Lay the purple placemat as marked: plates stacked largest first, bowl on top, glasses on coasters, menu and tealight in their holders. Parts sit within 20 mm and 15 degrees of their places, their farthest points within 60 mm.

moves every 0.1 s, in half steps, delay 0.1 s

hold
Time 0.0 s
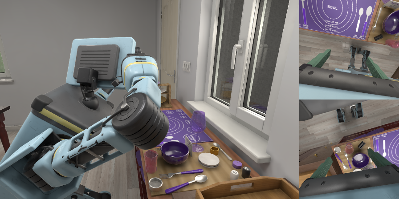C517 R488565405500600500490500599110e496536332 L478558482501600500511499401110e447541541

L500496500
Re500496498 L498492500e498492500
L500492498e498490502
hold
hold
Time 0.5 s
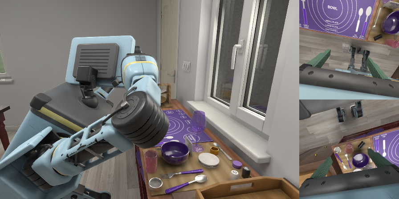C517 R488565405500600500490500599110e496535332 L478556481501600499511499401110e447539541

hold
L500498500
hold
hold
B500501500
B500503500
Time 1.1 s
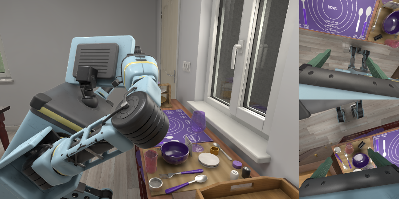C517 R488565405500600500490500599110e496535332 L478556481501600499511499401110e447539541

B499506501
B498510502
B498513502
B498515502
B497518503
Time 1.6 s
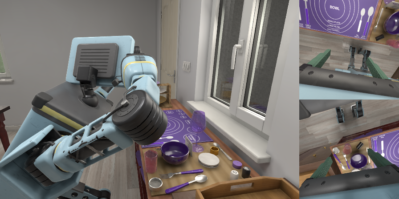C517 R487565410500600500489500599110e495535338 L477556486501600500512499401110e444539547

B497521503
B496523503
B496525504
B496528505
B495530505
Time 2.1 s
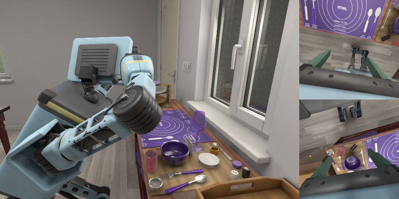C517 R483565423500600500488500599110e492535352 L472556499501600500513500401110e439539560

B495532504
B495533505
B494534505
B494536505
B494537505
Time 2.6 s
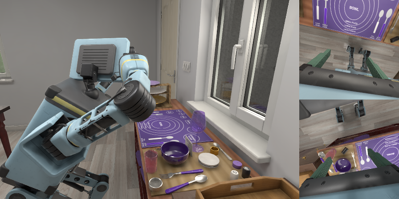C517 R478565442500600500486500599110e488535372 L466556519501600500515499401110e431539579

B494538506
B494539506
B494540506
B494539506
B494538506
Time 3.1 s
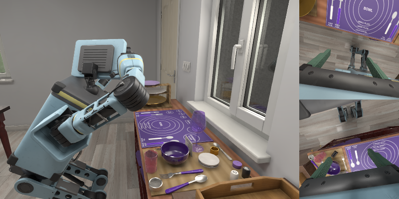C517 R472565465500600500484500599110e483535395 L457556541501600499517499401110e421539600

B494539506
B494538506
B494538506
B494537505
B494535505
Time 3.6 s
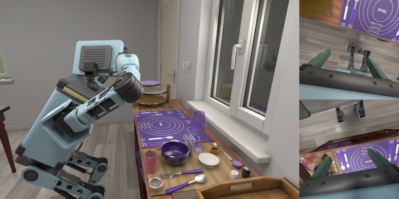C517 R465565487500600500481500598110e478535417 L449556563501600500519499402110e411539621

B494533505
B495532505
B495531505
B496529504
B496526504
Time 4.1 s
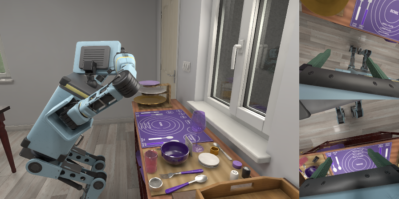C517 R458565506500600500480500598110e473535436 L441556581501600500521499402110e403539639

B496524504
B496521503
B497519503
B498516503
B498513502
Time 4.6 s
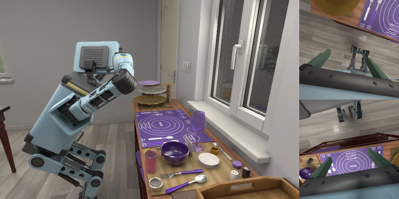C517 R454565518500600500478500598110e469535448 L435556594501600499522499403110e397539650

B498510501
B499508501
B500505501
hold
hold
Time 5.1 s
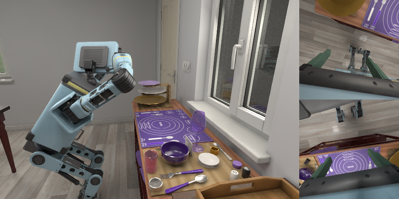C517 R452565523500600500478500598110e468535452 L433556598501600499523499403110e395540653

hold
hold
hold
R518504504
R539510509
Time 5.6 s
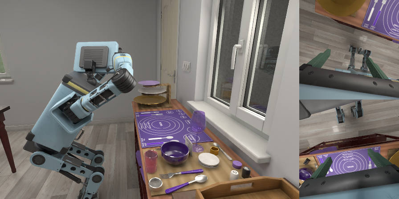C517 R453565523500600500478500598110e469536452 L433556598501600500523499403110e395539653

R563520520504502499500
R577528531511502498490
R574538545521504498500e518536500
R562546555531508497482
R547548556536508496500
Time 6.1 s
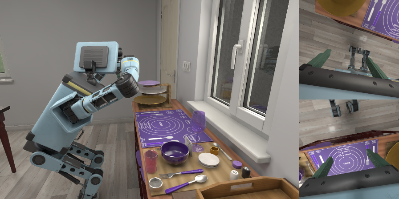C517 R470572532501599511481489598093e474545452 L433556598501600500523499403110e395539653

R533544554538508496492
R525542555537508498500
R521540554537508498492
R521540554537508500500
R519540551537508500493
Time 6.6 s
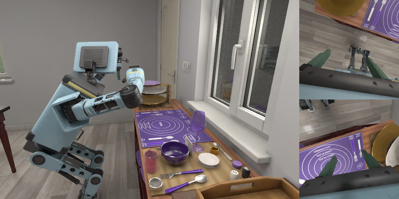C517 R478584547505590544487457590076e478559448 L433556598501600500523499403110e395539653

R519540551539508500500e507552485
R520538549539506500492
R518536547536506502500
R518536549536506502492
R518538549536506502500
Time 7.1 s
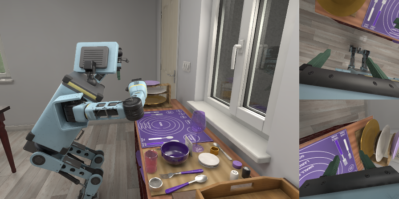C517 R484595561507570571494429570054e480576446 L433556598501600500523499403110e395540653

R520538549536506502492
R520536549538504504500
R519536551538504504492
R520538558536504504500
R521538564536504502496
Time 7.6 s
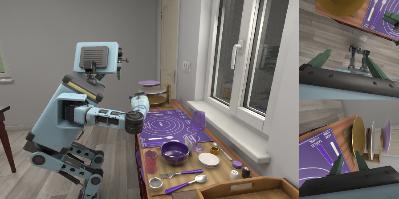C517 R489605575509541591499409542037e479596449 L433556598501600500523499403110e395540653

R521538572532504503500
R518534576524502503500
R513522562514500501500
R506514544506500499500e497506540
R503504521e497500522
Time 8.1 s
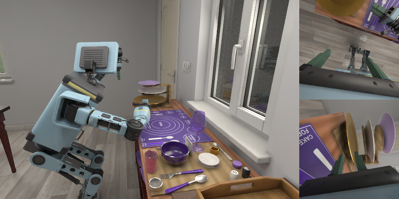C517 R494614593509520597502402520033e476608464 L433556598501600500523499403110e395540653

Re498500508
hold
hold
R503502513500502500497
R506504526500502500496
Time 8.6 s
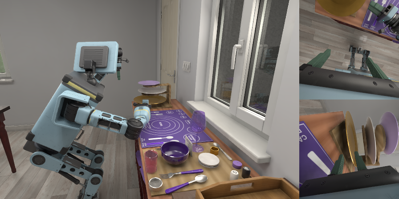C517 R494614595510520597502402520030e476608466 L433556598501600500523499403110e395539653

R508506537
R509506541
R507508543
R507508543500500500497
R504508536e498486536
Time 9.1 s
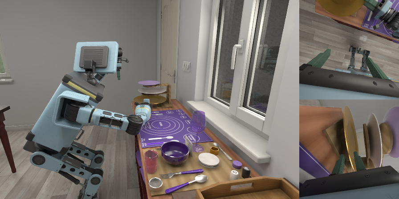C517 R496616606510520597502402520026e475605477 L433556598501600500523499403110e395539653

R505504526e498486526
R503502513e499492514
Re499498504
hold
R500500498500500500474
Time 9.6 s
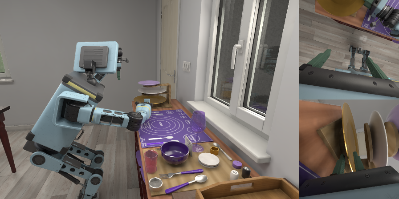C517 R496616610510520597502402520026e475603481 L433556598501600500523499403110e395539653

hold
R500500500
hold
hold
hold
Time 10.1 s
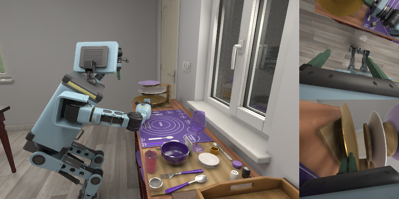C517 R496616610510518598502402518003e475604480 L433556598501600500523499403110e395539653

hold
hold
R500490498498500502500
R500480490
R505478468
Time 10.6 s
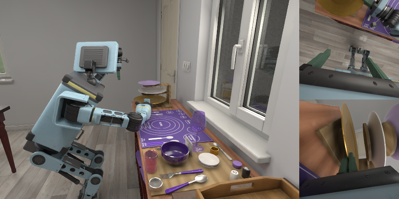C517 R496615609510520598503402519003e475603479 L433556598501600500523499403110e395539653

R508482444502500498500e513492443
R512486421
R511490406502502500500
R510494400500504502500
R508494399500506500500
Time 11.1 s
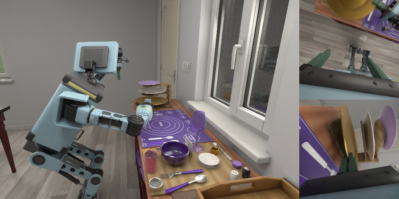C517 R499612587512522597504402522003e478602458 L433556598501600499523499403110e395539653

R509492397500508500500
R507494397500510502500
R505492397497512503500
R504492398495512503500e471494408
R504492398494514501500e469484411
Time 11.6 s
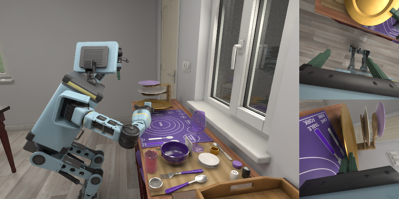C517 R501611559520526594508404525003e472604432 L433556598501600499523499403110e395540653

R505492397496516501500
R502490398498514502500
R503490396498514502500
R503488396498516500500
R503490396498516500500
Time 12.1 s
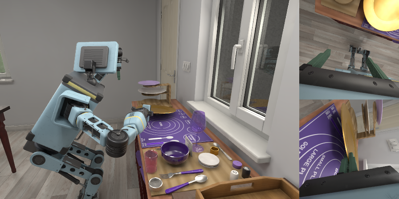C517 R502609530534533588513405530003e459598408 L434556598501600499523499403110e395540653

R504490398498516500500
R504494398500516500500e430462429
R503502402500516500500e428462437
R504510409500514498500e430466447
R502520437500510498500
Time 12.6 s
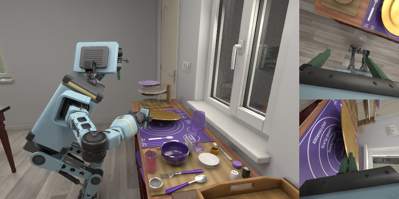C517 R503610503546535582518406530003e441589391 L433556598501600499523499403110e395540653

R502530464
R501530486
R501526496502502498500
R500516500
hold
